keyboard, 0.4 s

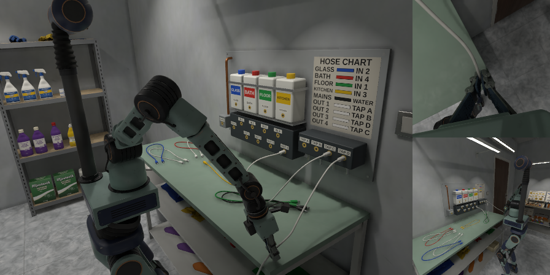R 178 664 754, 30 95 10, 30 0 -95, 4. Base. Camera 700, -2 32 95, 100 6 0

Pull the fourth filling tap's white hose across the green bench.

> a1 r39 x3
